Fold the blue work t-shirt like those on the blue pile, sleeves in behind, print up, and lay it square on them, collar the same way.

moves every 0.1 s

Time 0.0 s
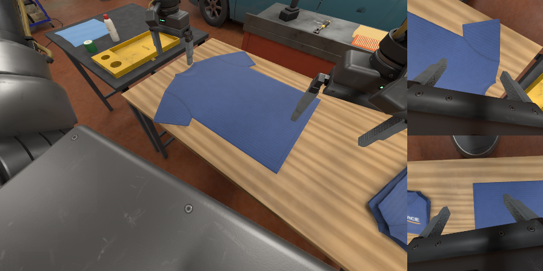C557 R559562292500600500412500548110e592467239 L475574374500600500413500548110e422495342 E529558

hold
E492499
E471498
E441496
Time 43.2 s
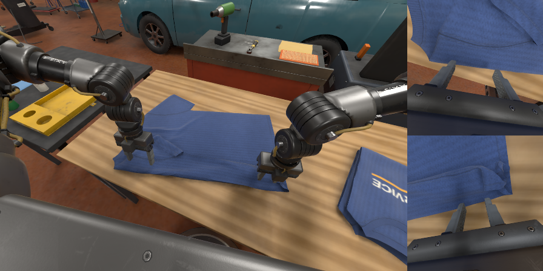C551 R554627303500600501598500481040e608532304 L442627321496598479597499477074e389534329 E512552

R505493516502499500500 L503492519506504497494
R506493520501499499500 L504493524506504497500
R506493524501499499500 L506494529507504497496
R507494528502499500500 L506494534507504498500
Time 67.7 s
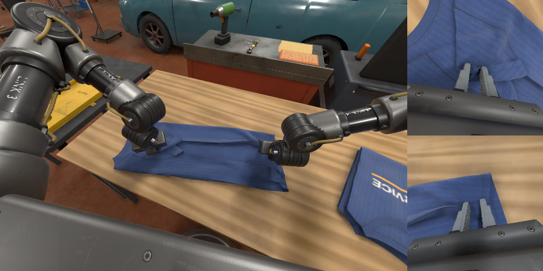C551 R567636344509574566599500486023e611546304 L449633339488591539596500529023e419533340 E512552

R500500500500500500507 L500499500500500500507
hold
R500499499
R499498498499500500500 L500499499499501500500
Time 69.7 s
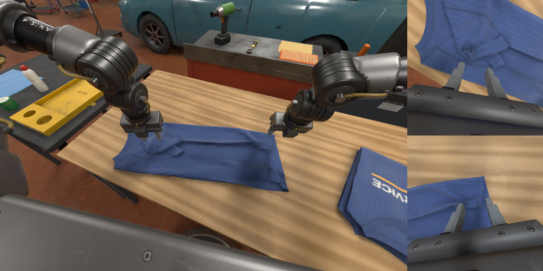C551 R570613343505594534599500486043e616523296 L454610334499599514600500504043e400514328 E512552

R503488504491500502500 L504490498494504500500
R501494503494500501500 L503495499496503500500
R500498501498500500503 L501498500499501500503
hold
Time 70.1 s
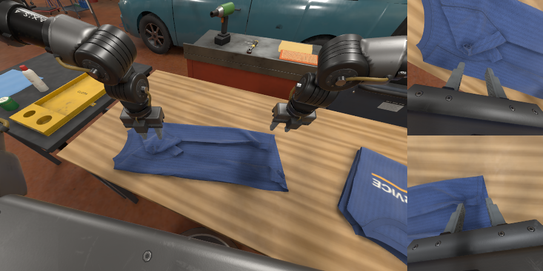C551 R570610344503597526599500487043e616521296 L455607333500600509600500500046e400513327 E512552

hold
hold
hold
hold
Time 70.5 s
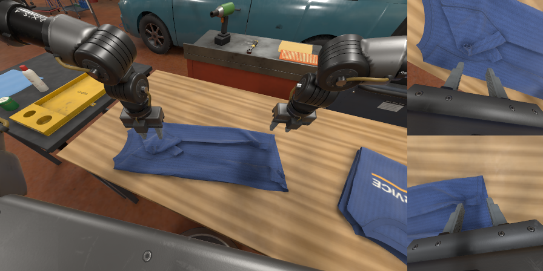C551 R570610344503597526599500486046e616521296 L455607333499600509600501500046e400513327 E512552

B500500494
B500500480
L501500500 B500500462
R503501499500501500500 B500500448
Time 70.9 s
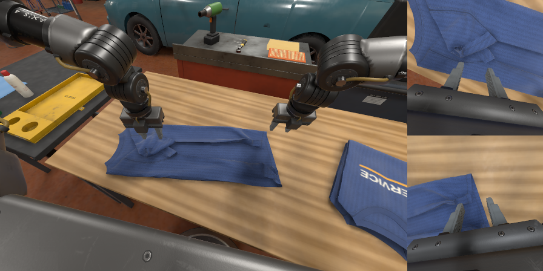C551 R571610344504597526599500486046e615521298 L455608333500600509600500500046e398513325 E512552

L503499500500501500500 B500500444
B500500450
B500500462
B500500480
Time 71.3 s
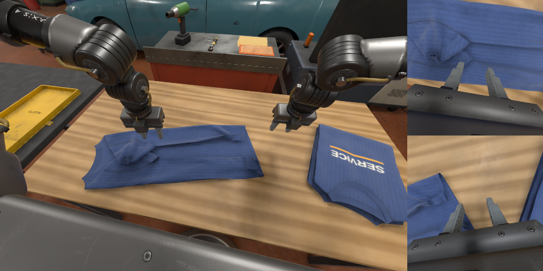C551 R570610344503597526599500486046e615521297 L455607333500600509600500499046e398513327 E512552

hold
R498499501 L498501500500499500500
hold
hold
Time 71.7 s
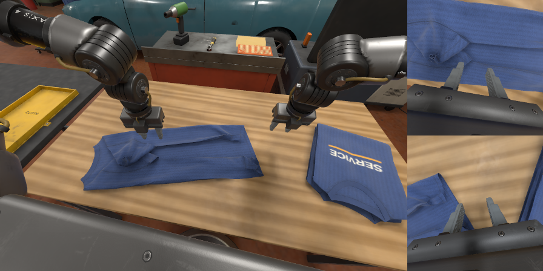C551 R570610344504597526599500486046e616521296 L455608333500600509600500500046e400513327 E512552

hold
R496501503498499500500 L507501498
R491503506497497500500 L514502497499499500500
R488505509496496500500 L519503497
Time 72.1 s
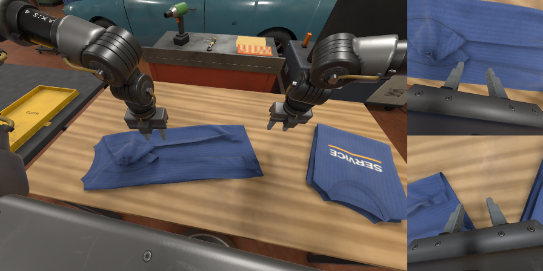C551 R568611346503597523599500488046e614522298 L459608332499600508600500501046e403513329 E512552

R487506511496497500500 L522503497
R485506513496497500500 L526504495499500500500
R483506513496497500500 L529504494499499500500
R481507515496497501500 L531504494
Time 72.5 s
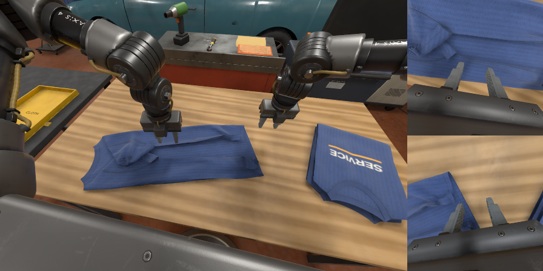C551 R561613352502599517600499493046e605524303 L470610330499600507600501502046e415513333 E512552

R480507515497497501503 L532505494499499500500e535499507
R480507516497496500500 L535505493e537500506
R480507516496496500500 L537505493e538503506
R480507516496497500500 L538505493499499499500e539504504
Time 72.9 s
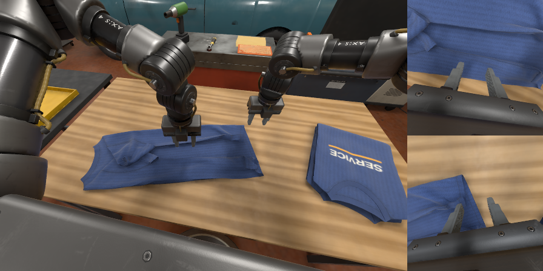C551 R553617359501599511600500498049e594527309 L485612327499600506600501503046e431514336 E512552

R480507516497497500500 L539506493e539504502
R481507515497497500500 L540506492
R483506513497497500500 L540506492499500500503
R485505512497497500500 L540506492499499500500
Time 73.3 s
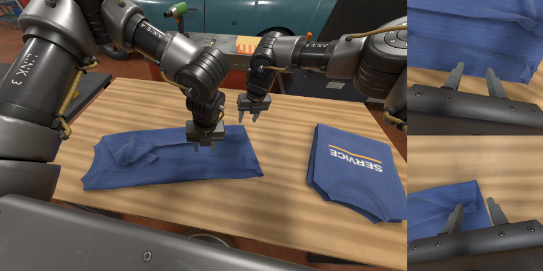C551 R545619365500600506600500503049e581530313 L502615324499600504600501504049e449516336 E512552

R486505511496496500500 L540506492
R489505509496496500500 L540505493500499499500
R491503507497497500500 L539505492499499499500
R496501503 L536505493e533505491
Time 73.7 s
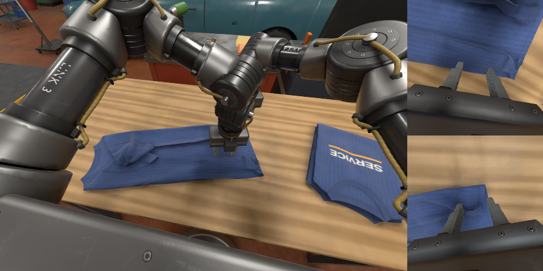C551 R540621368500600500600500508049e569534315 L519617321499600503600500505049e465520333 E512552

R498500501 L536505493e533505489
R500500500500500500500 L535505493499500500500e531507489
L533505493499499500500e528508489
L529504495e525506489
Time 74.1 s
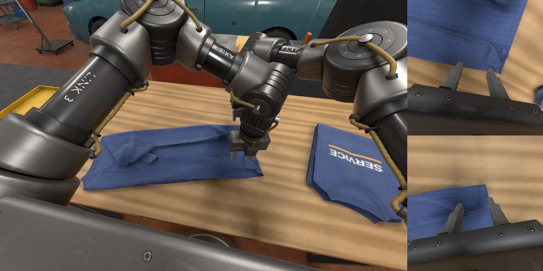C551 R540621369500600500600500508049e568534315 L534619318499600502600501506049e479522329 E512552

R500500500 L527504495500499499500e522506490
L525503495499499499500
L521503496
L517503497
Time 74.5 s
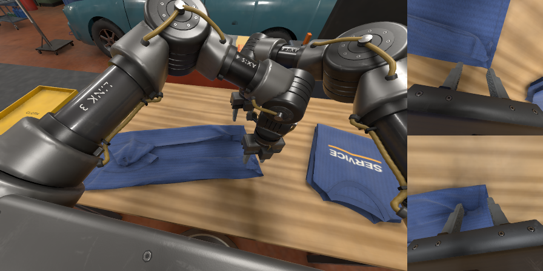C551 R540622369500600500600500508049e568534316 L544621316499600501600500507049e488526324 E512552

L514502497499499500500
L508501498
L502500500500500499500
hold
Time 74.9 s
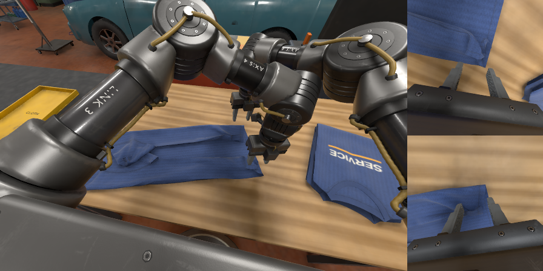C551 R540622369500600500600500508049e568534316 L547621316500600500600500508049e491527323 E512552

hold
R499505500 L499505498
R498510500 L499511497
R496516500 L499515496
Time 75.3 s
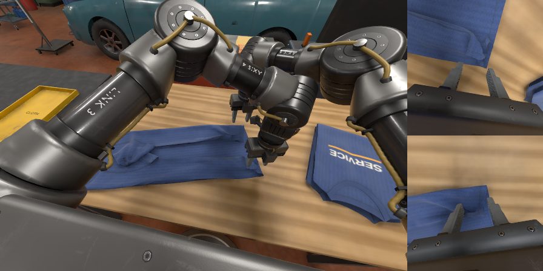C551 R540624369500600500600500508049e567536316 L546625315500600500600500508049e491528323 E512552

R495518501 L498517496
R495519500 L497519496
R496518500 L497519496
R497516500 L498517496
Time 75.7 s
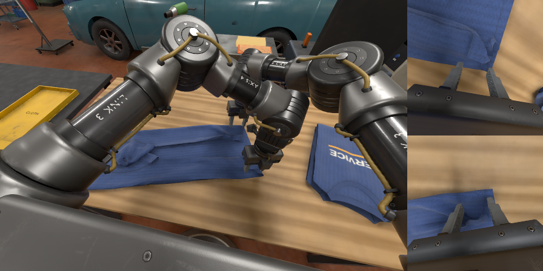C551 R538633369500600500600500508049e565541317 L545633313500600500600500508049e492534324 E512552

R498514500 L499514497
R499511500 L500510499
R500508500 L500508500
R500506500 L500507500
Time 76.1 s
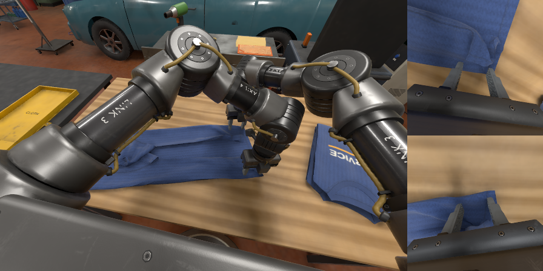C551 R538637369500600500600500508049e564545317 L545637313500600500600500508049e492538324 E512552

R500506500 L500506500
R500505500 L500504500
R500504500 L500504500
R500504500 L499504500
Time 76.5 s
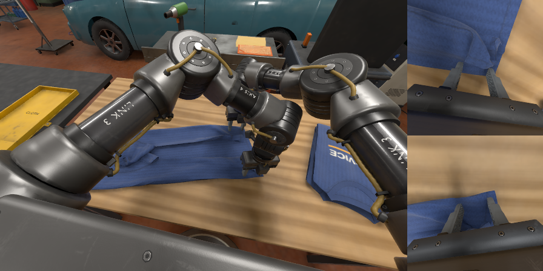C551 R538639369500600500600500508049e564546317 L545639313500600500600500508049e493540324 E512552

R500504500 L499503500
hold
R500503500500500500495 L500501500500500501495
R499503500 L499501500
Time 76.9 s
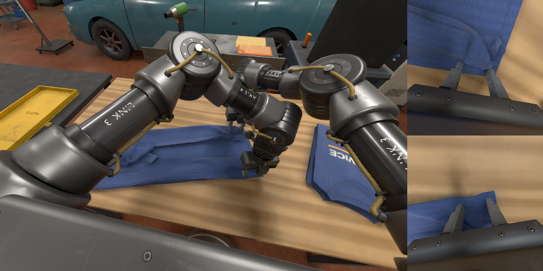C551 R538639369500600501600500508044e564547317 L545639313500600500600500508044e493540324 E512552

R498503499499500501494 L498501500500500500490
R497503499 L496501500
R496503499500500500494 L496501500500500500495
R496503499 L497501500
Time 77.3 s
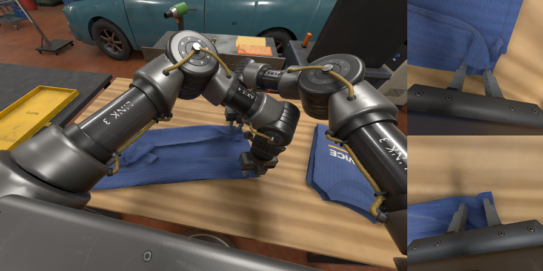C551 R536639369500600501600499507034e563547317 L544639313500600500600500508034e492540325 E512552

R496503499500500500495 L497501500500500500495
R496503500499500501500 L497501500
R496503500499500501495 L496501500500500501495
R496503499 L496501500
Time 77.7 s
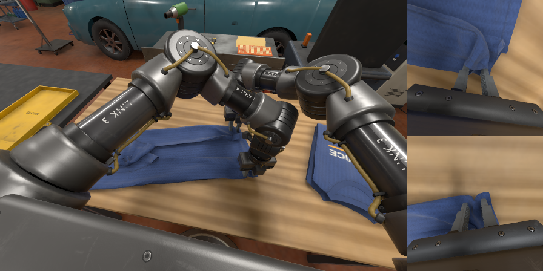C551 R535639369500600500600500507025e562547317 L543639313500600500600500508024e491540326 E512552

R496503499500499500494 L497501500500500500495
R496503499 L497501501
R496503499500500501495 L496501501499500500494
R495503499 L496501500
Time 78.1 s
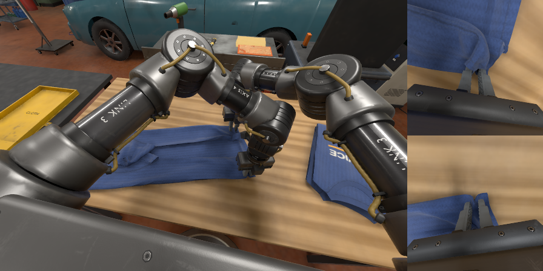C551 R534639369500600501600500508015e562547317 L542639313500600500600500508014e490540326 E512552

R496503500499500500495 L497501500500500501496
R496503500 L497501500
R495503499500500500495 L496501500500500500497e499497500
R496503499500500501500 L496501500
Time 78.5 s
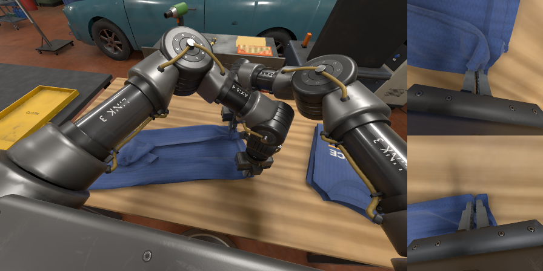C551 R533639369501600501600499508007e560547317 L540639313500600500600500508005e489539327 E512552

R497503500 L497501500
R497503500
hold
hold
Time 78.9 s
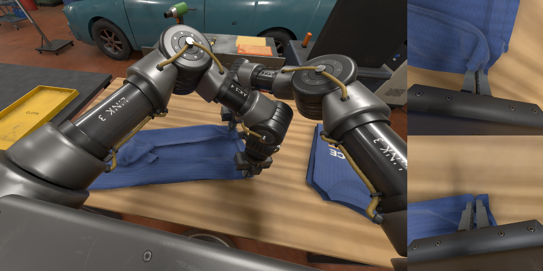C551 R532639369500600500600500508007e560547317 L540639312500600500600500508005e489538327 E512552

L499501500500500500495
hold
hold
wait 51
R498501499 L499498500
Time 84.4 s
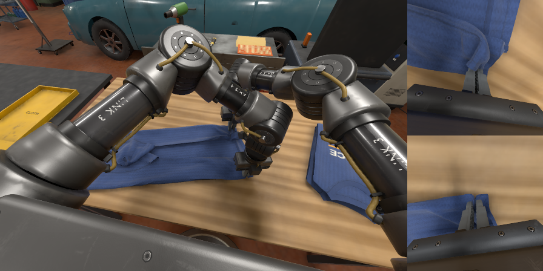C551 R532638369500600500600500508007e560547317 L539639312500600500600500508003e489538327 E512552

R496498499 L497495500
R495495499 L496493500
R495492499 L495491500
R495490499 L495489500
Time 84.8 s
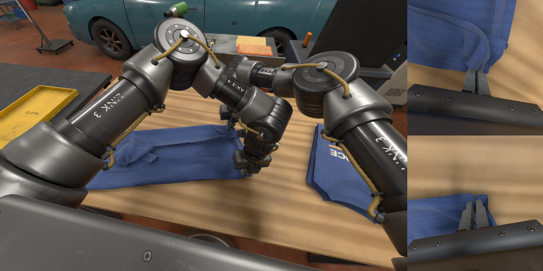C551 R530636368500600500600500508006e559546317 L538636312500600500600500508003e487536327 E512552

R495488499 L495488500
R494488499 L493488500
R493487499 L492487500
R492487499 L492486499
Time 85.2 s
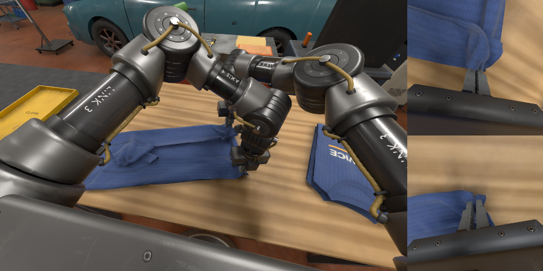C551 R527631368500600500600500508006e558542316 L535630312500600500600500508003e484532329 E512552

R492487499 L492486499
R492486499500500501500 L491486500499500500500
R490484499501500502500 L489484500
R487483499502500503500 L486482499
